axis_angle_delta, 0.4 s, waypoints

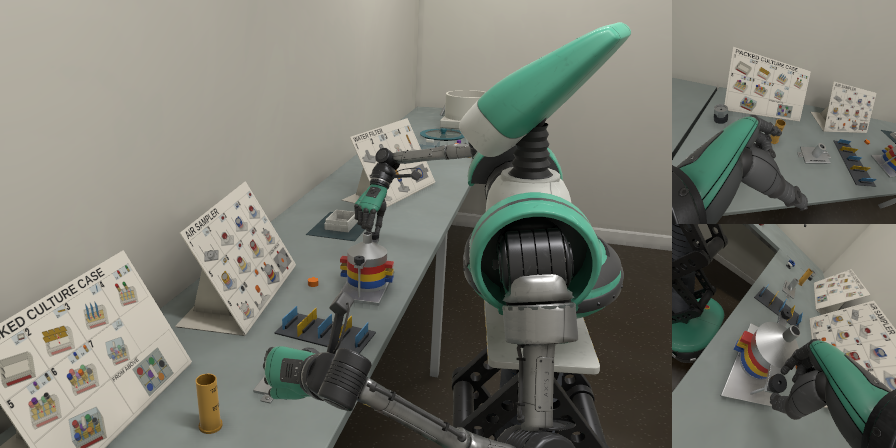R 366 -561 133, 3 1 -100, 34 94 1, 19, tips 15 23 124, 15 71 125, 6 43 74, -10 40 66, -22 39 60. L 378 284 242, 0 -82 -57, -100 1 -1, 68, tips 15 9 124, 15 -103 125, 6 -44 74, -10 -40 66, -21 -39 60. Base. Camera 154 1136 828, 17 -92 -36, -98 -18 -1

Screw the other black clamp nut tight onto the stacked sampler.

right position: -0.1 -0.1 -0.2; rotation: -0.03 0.03 1.00 18.6; gripper: 0.0; thumb: 0.1 1.8 -0.4; index: 0.2 -1.7 -0.4; middle: 0.0 0.0 -0.2; ring: 0.0 0.1 -0.2; little: 0.1 0.0 -0.2
left position: 0.0 0.0 0.0; gripper: 6.8; thumb: 0.0 0.0 0.0; index: 0.0 0.0 0.0; middle: 0.0 0.0 0.0; ring: 0.0 0.0 0.0; little: 0.0 0.0 0.0
base: 0.0 0.0 0.0
